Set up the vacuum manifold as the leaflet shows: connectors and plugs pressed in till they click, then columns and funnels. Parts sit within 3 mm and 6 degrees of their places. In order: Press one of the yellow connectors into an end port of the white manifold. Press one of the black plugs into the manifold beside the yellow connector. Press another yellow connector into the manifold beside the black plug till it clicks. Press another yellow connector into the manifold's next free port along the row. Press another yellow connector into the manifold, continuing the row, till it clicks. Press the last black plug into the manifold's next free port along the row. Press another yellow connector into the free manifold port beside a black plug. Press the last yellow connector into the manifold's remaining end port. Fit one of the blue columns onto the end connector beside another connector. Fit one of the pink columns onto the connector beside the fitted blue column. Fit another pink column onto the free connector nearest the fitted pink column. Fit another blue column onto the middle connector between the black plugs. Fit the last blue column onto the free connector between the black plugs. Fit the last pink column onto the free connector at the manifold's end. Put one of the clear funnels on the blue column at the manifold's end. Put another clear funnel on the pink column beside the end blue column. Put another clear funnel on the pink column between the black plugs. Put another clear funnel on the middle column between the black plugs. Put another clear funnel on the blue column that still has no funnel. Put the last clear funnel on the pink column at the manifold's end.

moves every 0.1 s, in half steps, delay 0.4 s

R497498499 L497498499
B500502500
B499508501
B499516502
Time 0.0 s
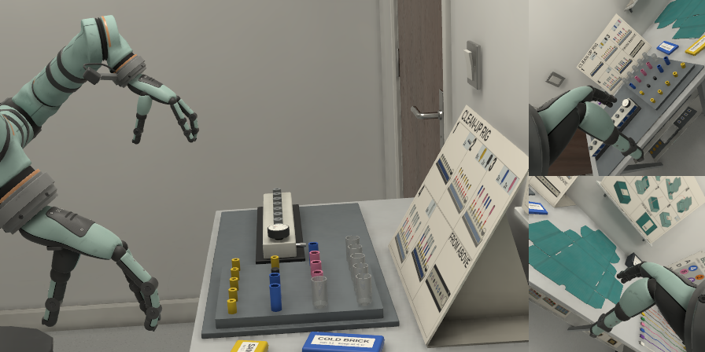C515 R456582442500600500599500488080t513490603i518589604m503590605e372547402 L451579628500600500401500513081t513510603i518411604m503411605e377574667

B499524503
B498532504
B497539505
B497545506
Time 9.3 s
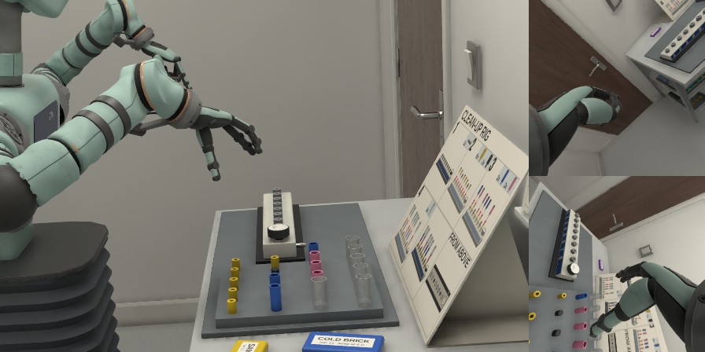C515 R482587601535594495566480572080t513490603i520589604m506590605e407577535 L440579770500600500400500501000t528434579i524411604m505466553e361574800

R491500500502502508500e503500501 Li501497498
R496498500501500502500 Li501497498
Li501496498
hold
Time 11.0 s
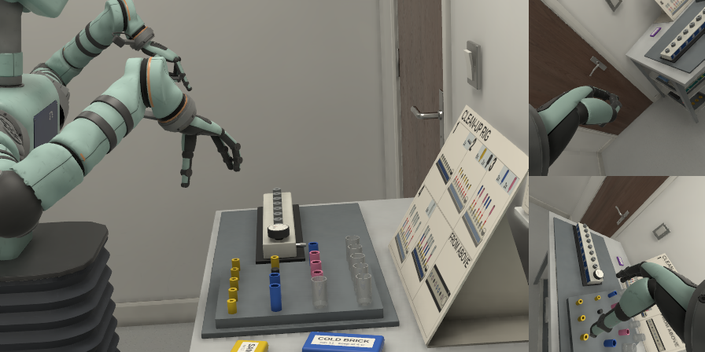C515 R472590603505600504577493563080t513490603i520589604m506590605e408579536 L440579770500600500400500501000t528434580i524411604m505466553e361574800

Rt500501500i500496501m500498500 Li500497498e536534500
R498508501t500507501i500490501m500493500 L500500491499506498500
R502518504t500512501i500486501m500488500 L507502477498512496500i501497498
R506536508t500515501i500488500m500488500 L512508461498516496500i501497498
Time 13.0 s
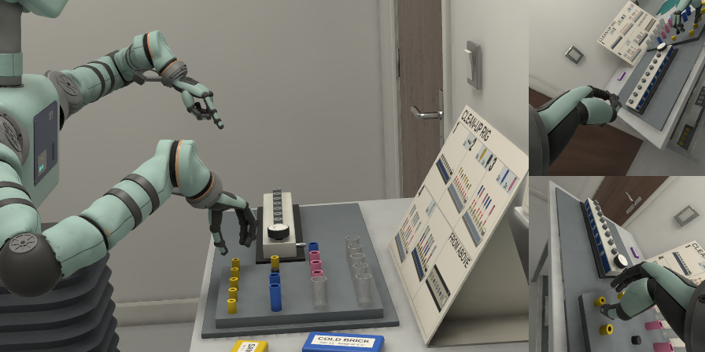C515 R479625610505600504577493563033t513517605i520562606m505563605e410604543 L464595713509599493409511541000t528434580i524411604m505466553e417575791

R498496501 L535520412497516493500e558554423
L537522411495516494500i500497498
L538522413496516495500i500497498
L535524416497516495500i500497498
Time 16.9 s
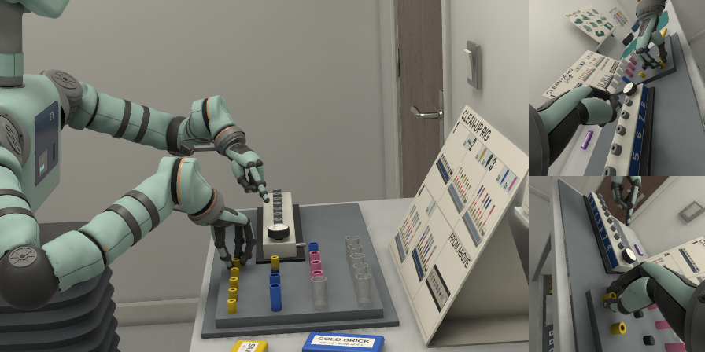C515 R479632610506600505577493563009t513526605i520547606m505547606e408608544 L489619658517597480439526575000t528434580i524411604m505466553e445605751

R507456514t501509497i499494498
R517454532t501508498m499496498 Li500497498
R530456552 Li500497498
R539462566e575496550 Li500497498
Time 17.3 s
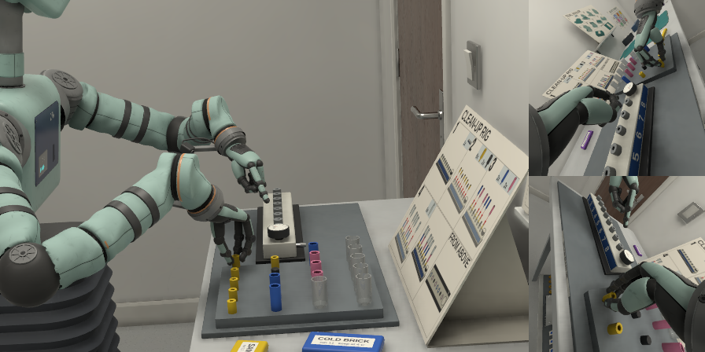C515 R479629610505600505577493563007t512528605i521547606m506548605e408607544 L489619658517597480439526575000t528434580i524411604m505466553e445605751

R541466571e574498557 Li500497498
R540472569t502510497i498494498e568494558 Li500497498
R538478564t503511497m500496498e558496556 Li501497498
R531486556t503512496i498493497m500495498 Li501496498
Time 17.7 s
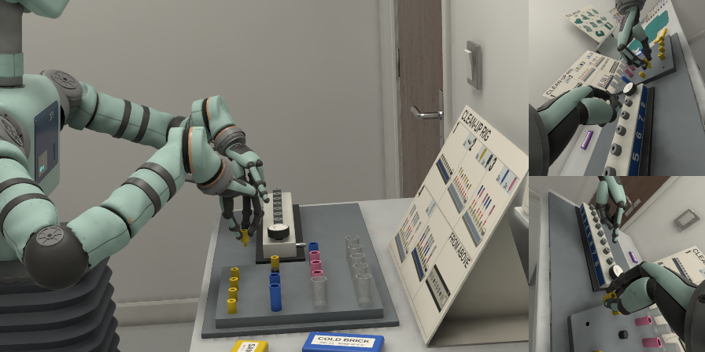C515 R486619620505600504577493563006t512528605i521546606m505548605e423603550 L489619658517597480439526575000t528434580i524411604m505466553e445605751

R525492548
R519498535
R512504525 Li500497498
R507506514t502510497i497493498m500496498 Li500497498
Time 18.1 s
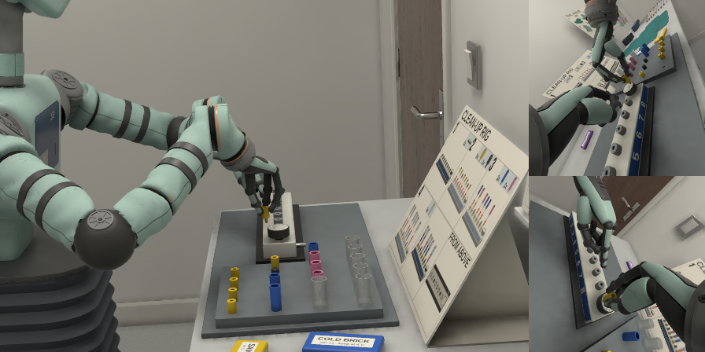C515 R494615633505600504577493563006t512528605i521546606m505548605e434601560 L489619658517597480439526575000t528434580i524411604m505466553e445605751

R503504505t502508498i497494499m500497499 Li500497498
R498502501i498494498
Li501497498
Li501497498
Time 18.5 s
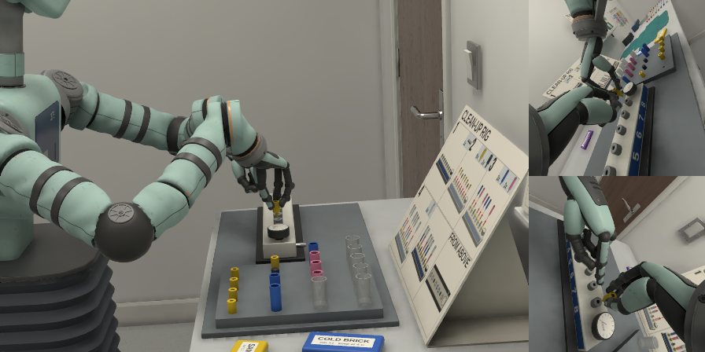C515 R499616640505600504577493563005t513529604i521546606m505547605e439601567 L489619658517597480439526575000t528434580i524411604m505466553e445605751

Li501497498
Li500496498
hold
hold
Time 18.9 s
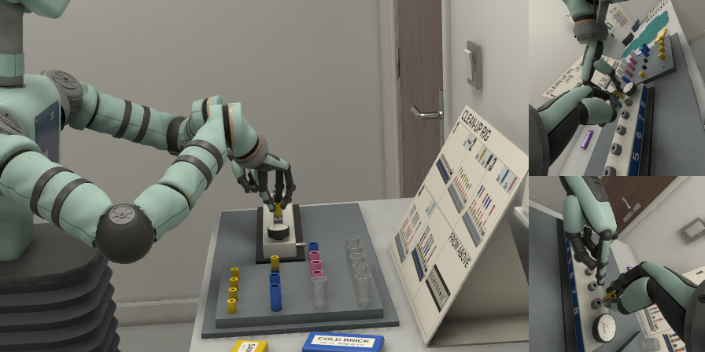C515 R499617641505600505577493563006t513528605i521546606m505547605e439602568 L489619658517597480439526575000t528434580i524411604m505466553e445605751

hold
Li501497498
Li501497498
R496500502 Li501497498
R496504502 Li500497498
R496506502 Li500497498
R496506502 Li500497498
R496506502 Li501496498
R497506499
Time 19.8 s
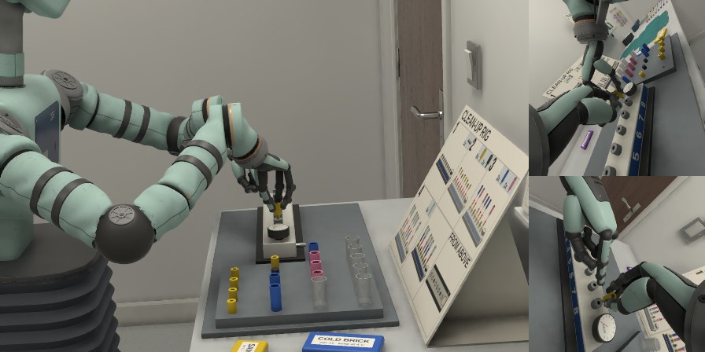C515 R499617641505600505577493563006t513528605i521546606m505547605e439602568 L489619658517597480439526575000t528434580i524411604m505466553e445605751

R497504499
R498504501 Li500497498
R500504500 Li500497498
R500506500t502510497i498493498 Li500497498
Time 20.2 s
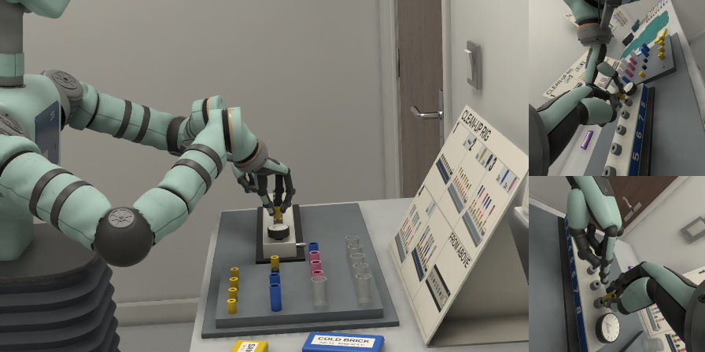C515 R499619641506600505577493563006t513528605i521546606m505547605e439604568 L489619658517597480439526575000t528434580i524411604m505466553e445605751

R500506500t503511496 Li500497498
Rt503512496i497492497m500496498 Li500497498
Li501497498
Li501496498
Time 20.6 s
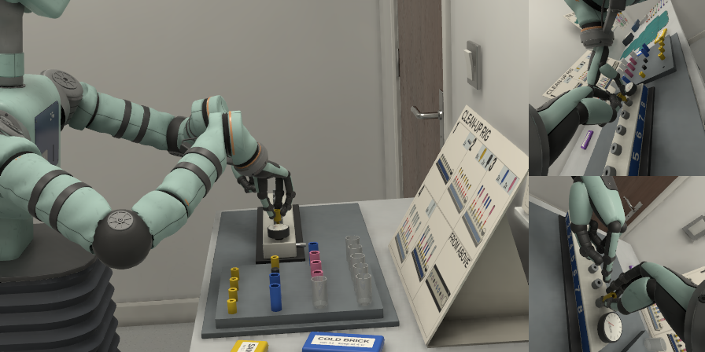C515 R499620641506600505577493563006t513528605i521546606m505547605e438604568 L488619658517597480439526575000t528434580i524411604m505466553e445605751

hold
L504498494
L512502483i500497498
R499502498 L518506478i500497498
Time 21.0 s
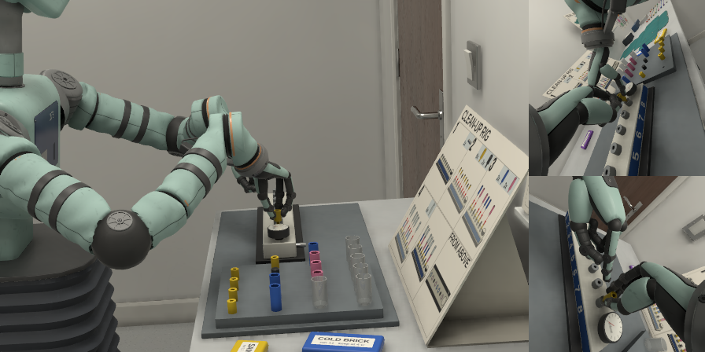C515 R499621641506600505577493563005t513528604i520546606m505547605e438605568 L488619658517597480439526575000t528434580i524411604m505466553e445605751

L517508476i500497498
R499502498 L512512483i500497498
R499504498 L504518494i501496497
L498524501i501497497
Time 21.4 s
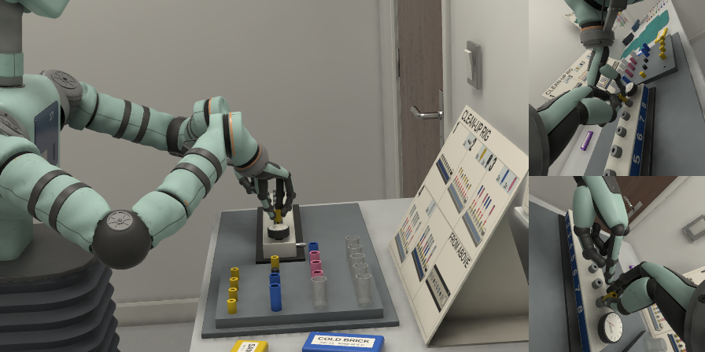C515 R499621641506600505577493563006t513528604i520546606m505547605e438605568 L491620656517597480439526575000t528434580i524411604m505466553e446605748

R498506501t501512497 L496532506i500498498
R498506501 L495536509i500501499
R498506501 L494540510i499505501
R498508501 L495540509i499509503
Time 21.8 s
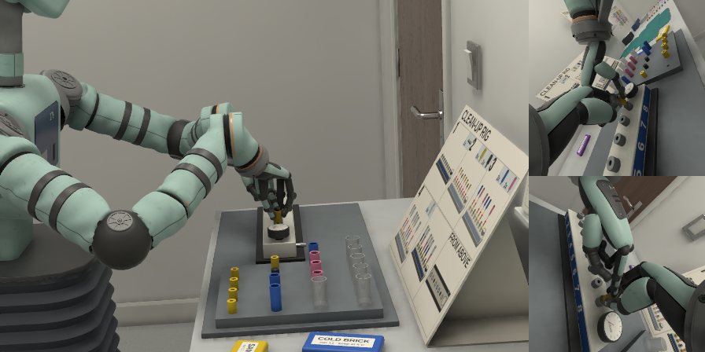C515 R499621641506600505577493563006t514528604i520547606m505547605e438605568 L493622653517596480439526575000t528434580i524409603m505466553e446606745

L497540508i498514507
L498536505i498520510
R501508502 L501530502i497525514
Li497529516
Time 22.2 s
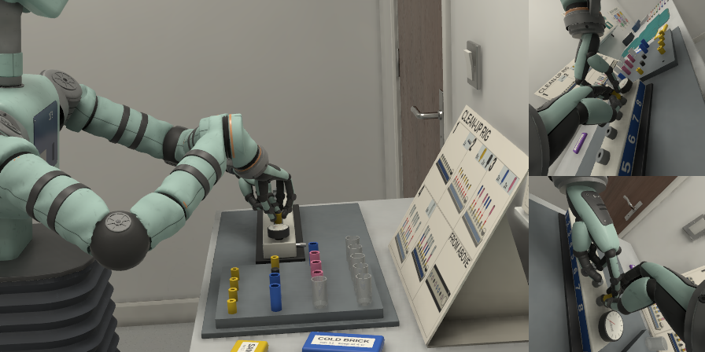C515 R499621640506600505577493563006t512528605i520545606m505548605e438605568 L492627654518596477440529574000t528434580i526393594m505466553e443611747

Rt503513496i499494498 Li496532517
Li496535517
L504526503i496537517
L504528505i496539517
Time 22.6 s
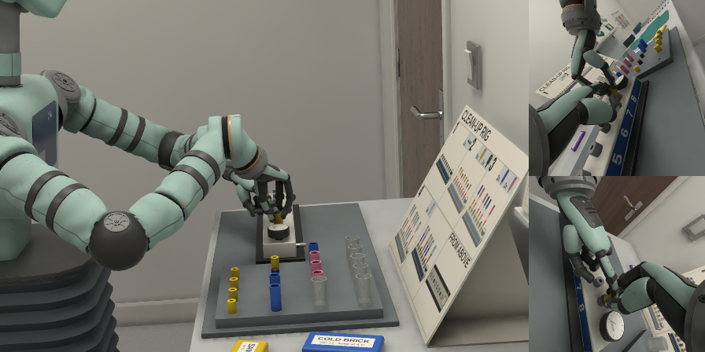C515 R499622641506600505577492563006t512527605i520545606m505547605e438606568 L491630655520595475440532574000t528434580i527386587m505466553e441613749

L504528505i496540516
L502530504i495543516
L501532502i494544516
Li494547516
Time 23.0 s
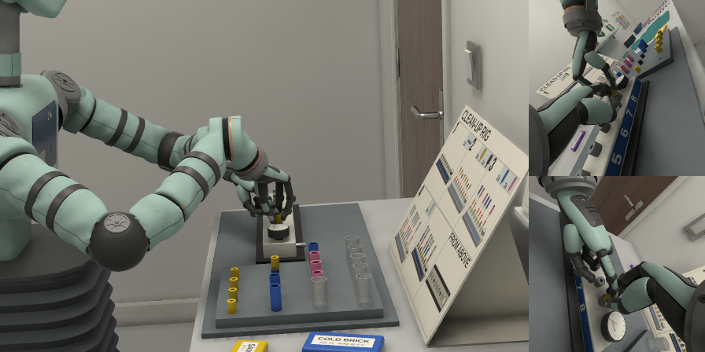C515 R499623641506600505577493563006t512528605i520545606m505548605e438606568 L491630655520595474440532573000t528434580i526388590m505466553e441614749

Li494549516
Li494548516
Li494549516
Rt502506498i499496498m500497499 L505518497
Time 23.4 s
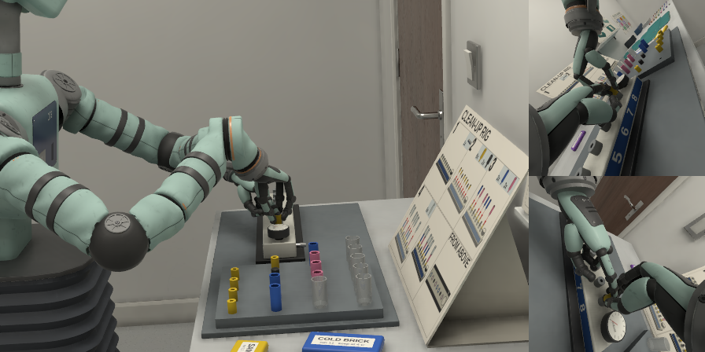C515 R499623641506600505577493563006t512529605i520546606m505548605e438606568 L491631655520594474440533573000t528434580i527388590m505466553e440614750

R501498497t500499500i500499500m500499500 L513498489i494550516
Ri500501500m500501500 L516480483i495547514
Rt500498500i500502500m500502500 L515472484
Rt500498500i499502500m500503500 L509472491i494537505
Rt500497500i499503500m500503500 L497474504
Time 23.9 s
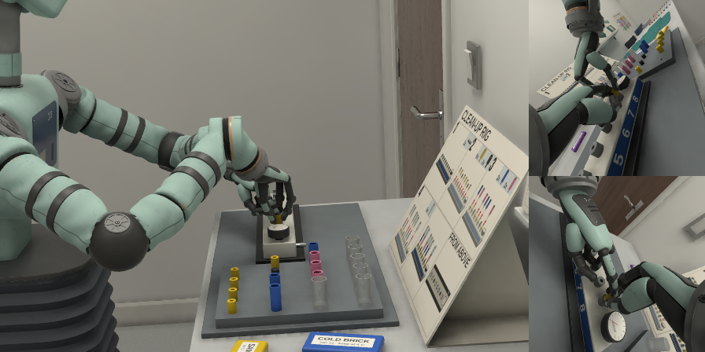C515 R499622641506600504577493563006t512528605i521546606m505548605e438606568 L492629655520594474440533573000t528434580i526393594m505466553e441614749

Rt500493500i500511499m500508500 L489480514i495523499
Rt500489500i500518498m500512500 L485484516i499500500
R496488502t500492500i499513499m500510500 L483488524i502482499
R497478499i499506500 L480494536i504477498
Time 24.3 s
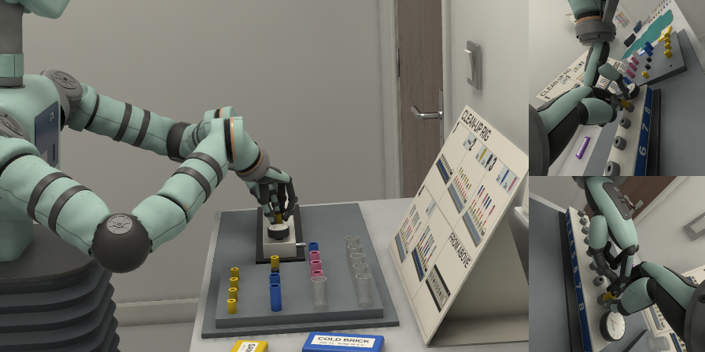C515 R499623640505600505577493563012t512526605i521550607m505551605e438606568 L495622651517596478439528574000t528434580i523426606m505466553e446607745

R497472488i500499500 L481498543i503482497e480508536
R497470470i500498500 L487500542i502490498
R495478444 L491502536i501492498
R493496421e465500455 L493502526i501495498
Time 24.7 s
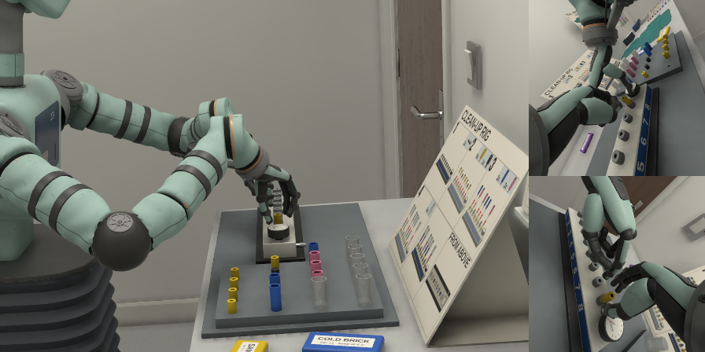C515 R499621640506600505577493563034t512517605i520565605m506562605e438605568 L492619656517596480439526575000t528435580i521425606m505466553e446605748

R491508409e454508451 L494500514
R492512406e451504453 L497500508
R492512410e453500458
R493510417e457500465
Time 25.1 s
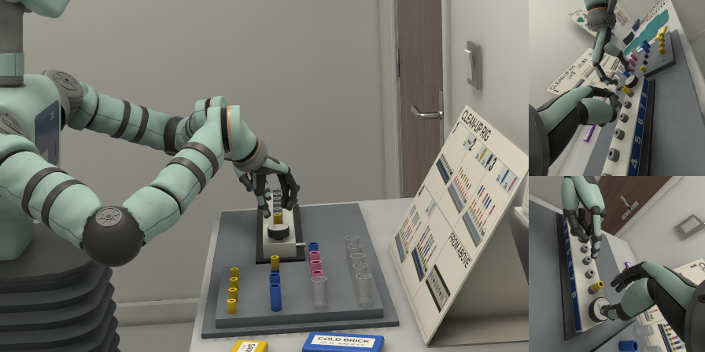C515 R498616631506600505577493563034t512516605i520563605m506563605e436601563 L489620665517596480439526575000t528435580i524409603m505466553e442606756

R495512429 L496498502
R495516444
R495518462
R497520479
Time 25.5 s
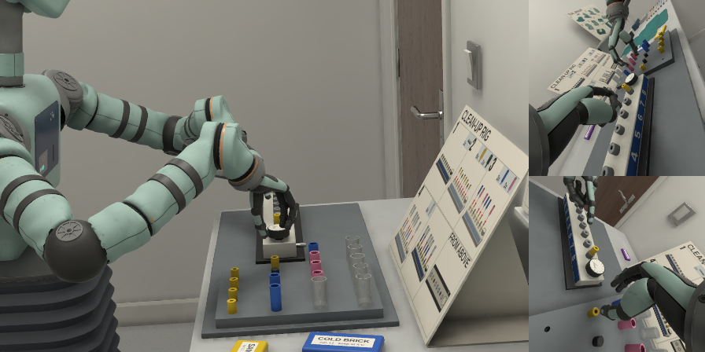C515 R497620608506600505577492564034t512516605i520563605m506563605e422602550 L489620666517597480439526575000t528435580i524408602m505466553e441606758

R497516490
R497508499
R498502501
hold
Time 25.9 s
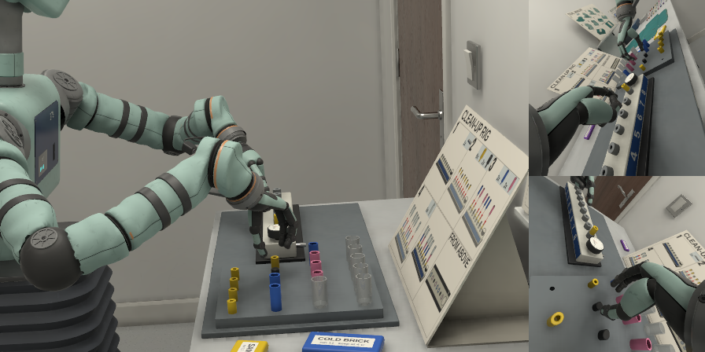C515 R496624599506600505577493563034t512516605i520563605m506563605e417603546 L489620666517597480439526575000t528435580i524408602m505466553e441606758

hold
R496508502t501504500i500497500m500497500
R496518502t501506500i500495500m500495500
R498520501i500495500m500495500
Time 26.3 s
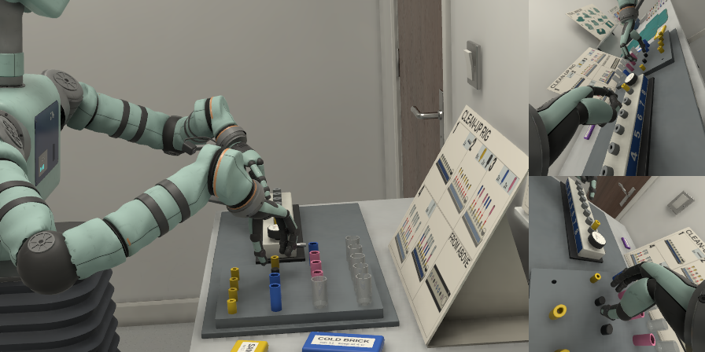C515 R496626598506600505577493563034t512516605i520563605m506563605e416604546 L489620666517597480439526575000t528435580i524408602m505466553e441606758

R498518501t500505500i500495500m500495500
R498514501t500505500i500495500m500495500
R498510501t500505500i500495500m500495500
R498504501t500505500i500495500m500494500
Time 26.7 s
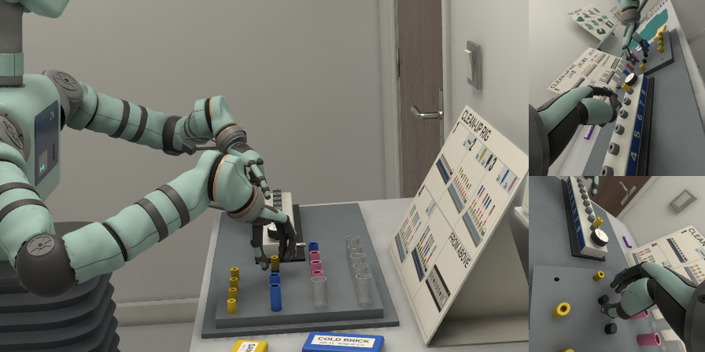C515 R496629598505600505577493563027t513519605i520560605m506559605e415605547 L489620666517597480439526575000t528435580i524408602m505466553e441606758

R498500501t500505500i500495500m500494500
Rt500505500i500495500m500494500
R496498502t500505500i500494500m500494500
R496496502t500501500i500499500m500494500
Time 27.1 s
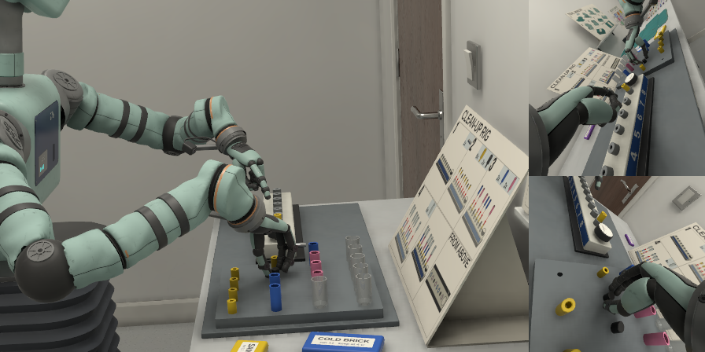C515 R496632598505600505577493563016t513525605i520554605m505554606e414607547 L489620666517597480439526575000t528435580i524408602m505466553e441606758

R498492501t500505498i500498499m500498499
R498484501t501510496i499496498m499497497
R497476504
R498462514
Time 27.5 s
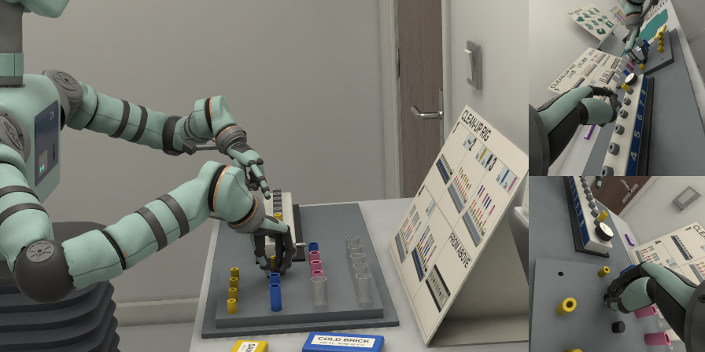C515 R496632598506600505577493563008t513528605i520550606m506548606e414608547 L489620666517597480439526575000t528435580i524408602m505466553e441606758

R499452530t501508498
R501454557i499495498e541488520
R503460581t500507498e552494535
R504464591e558492541
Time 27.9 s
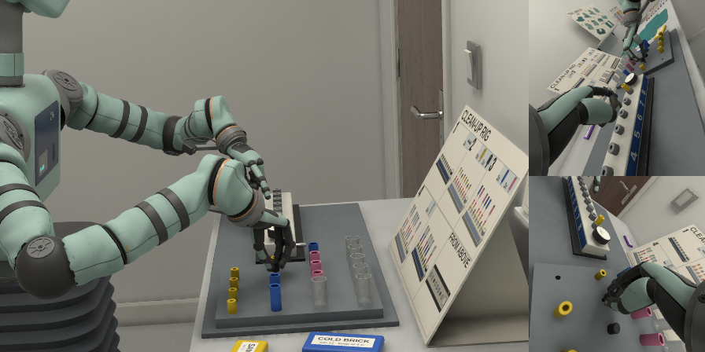C515 R496629599505600505577493563006t513530604i520550606m505547605e415606547 L489620666517597480439526575000t528435580i524408602m505466553e441606758

R503466594t501509497i499494498m500497499e558492545
R501470593t501511497m500496499e556492551
R501474593i499493498e554492556
R502480590m500496498e550494558
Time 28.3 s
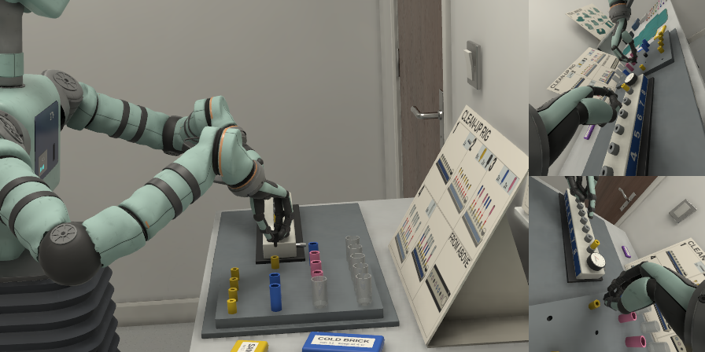C515 R497620613505600504577493563006t513529604i520550605m505547605e423603550 L489620666517597480439526575000t528435580i524408602m505466553e441606758

R503488583i498493498e543498557
R502496568e533502551
R500502555e523506542
R498510537
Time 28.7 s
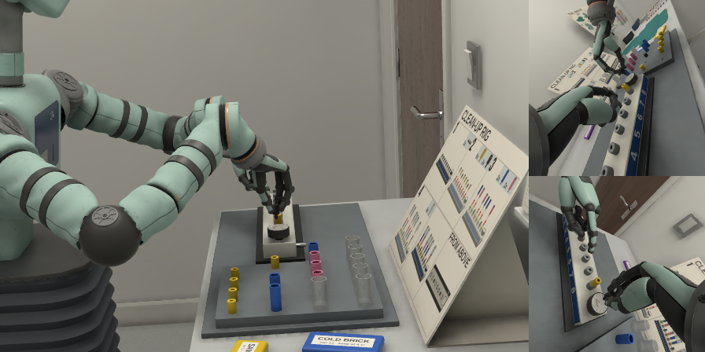C515 R498614633505600504577493563006t513530604i521550605m505547605e435600561 L489620667517597480439526575000t528435580i524408602m505466553e441606758

R498514519
R497514508
R497508504
hold
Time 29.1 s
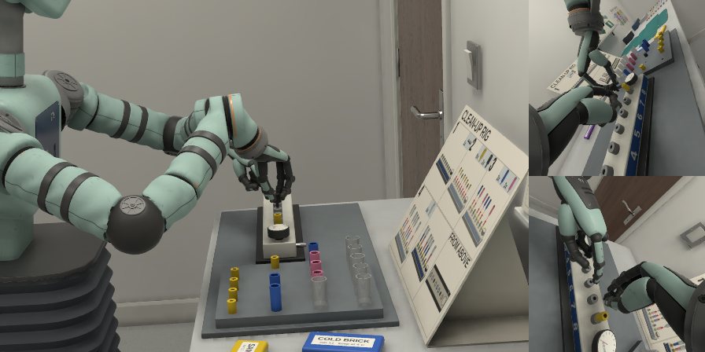C515 R499615648505600504577493563006t513530605i520550606m505547605e443601573 L489620667517597480439526575000t528435580i524408602m505466553e441606758

hold
hold
hold
hold
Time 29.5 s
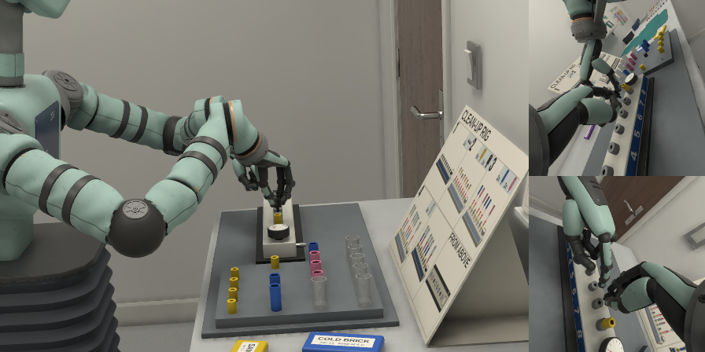C515 R499618650505600505577493563006t513530605i520550606m505547605e443602574 L489620667517597480439526575000t528435580i524408602m505466553e441606758

R498498496
hold
hold
hold
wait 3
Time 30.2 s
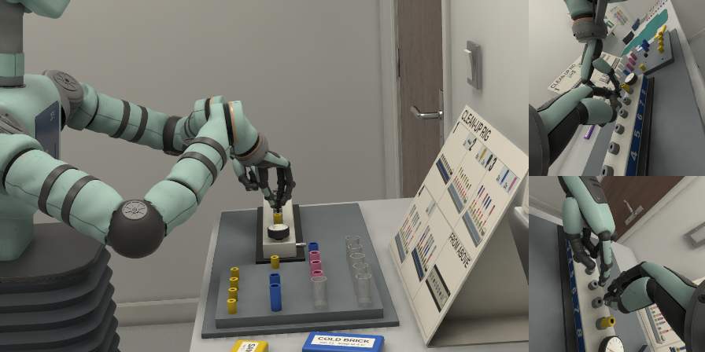C515 R499618649505600505577493563006t513530605i520550606m505547605e443603574 L489620667517597480439526575000t528435580i524408602m505466553e441606758

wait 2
R496502500
R495508498
R495508498
R497506499
R498504501
R498504501
R497504499
R497504499t501511496i499492497m500497499
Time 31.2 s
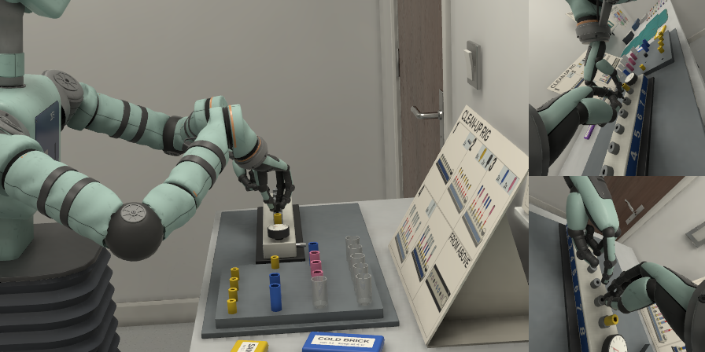C515 R498620649506600504577493563006t513530605i520550606m505547605e442604573 L489620667517597480439526575000t528435580i524408602m505466553e441606758

R499506498t500507498i499494498m500499500
R499506498t501508497i499493497m500498499
Rt501510497
Rt501511496i498493497m500497498
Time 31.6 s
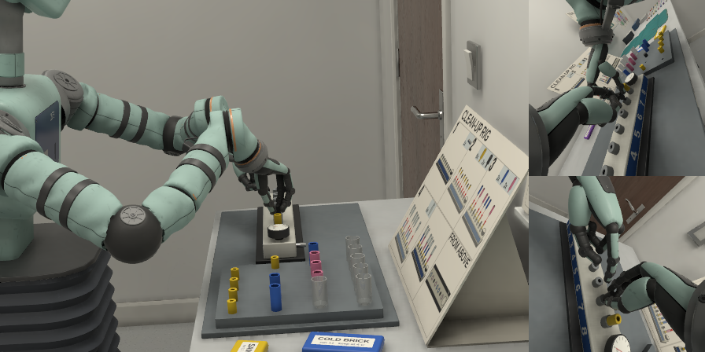C515 R499621649506600505577493563006t513530605i520550606m505547605e441605573 L489620667517597480439526575000t528435580i524408602m505466553e441606758

Ri498493498m500497499
hold
L499498498
L508500489
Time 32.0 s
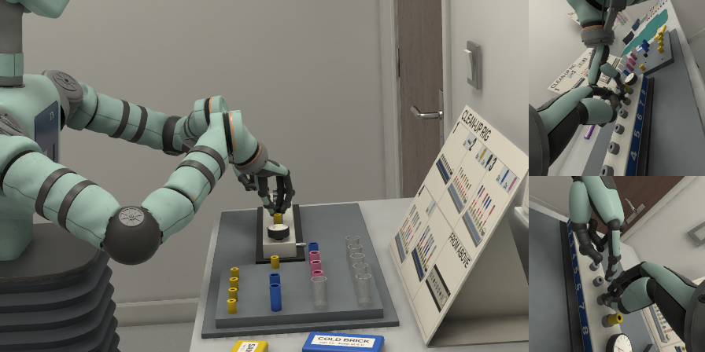C515 R499622649506600505577493563006t512530604i520549605m505547605e441605573 L489620667517597480439526575000t528435580i524408602m505466553e441606758

R500502500 L515504480
L517506476
R499502498 L516508479
L508514489
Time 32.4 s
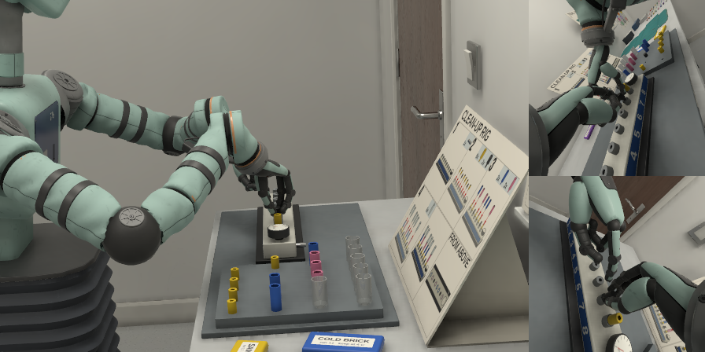C515 R499622649506600505577493563006t512530604i520550605m505547605e441605573 L489621667517597480439526575000t528435580i524408602m505466553e441606758

L500522500
R498504501 L495528504
R498504501 L493536508i499502501
R498504501t503510497i498492497 L494542510i499506503
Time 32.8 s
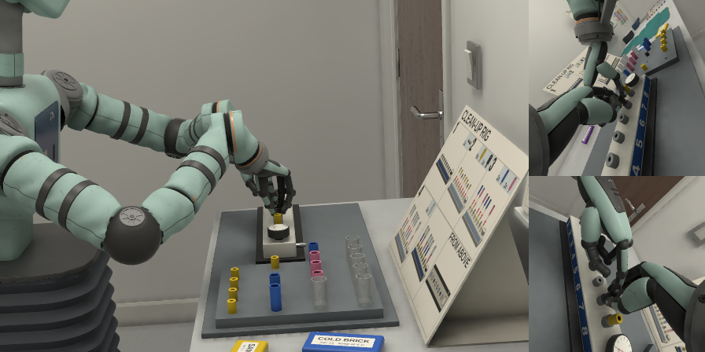C515 R499622649506600505577493563005t512530604i520550605m505547605e441605573 L493622662516597480439526575000t528435580i524408602m505466553e443607753

R499504503 L494546510i499512506
L495546507
R498500501 L496546506
L499540503i498527514
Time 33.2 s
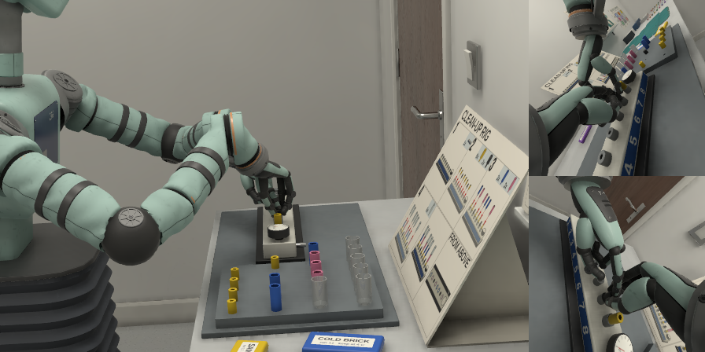C515 R499623649506600504577493563006t512530604i520550605m505548605e441606574 L492627663518596478439529574000t528435580i525396596m505466553e440611755

Li498533517
Li498537519
Li497540519
Rt502508498i499494498 L503524496i497543519
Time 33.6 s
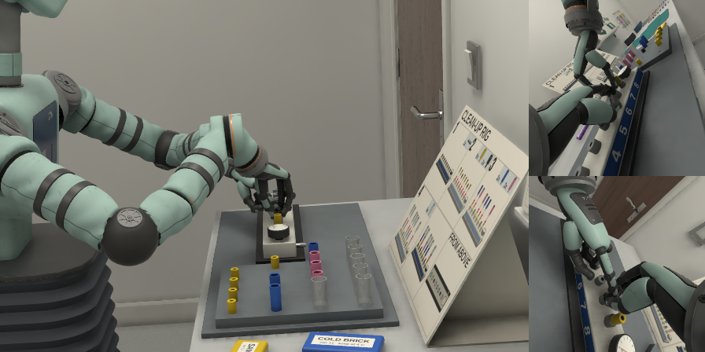C515 R499623649506600504577493563006t512530604i519550605m505548605e441606574 L491632665520595475440532573000t528435580i526385588m505466553e436614756

Rt501503499i500498499m500499499 L508506489i496545519
R501498497t500499500i500501500m500501500 L515488480i496547518
Rt500499500i500501500m500502500 L517476476i496544514
Rt500498500i500502500m500502500 L513470480i496537509
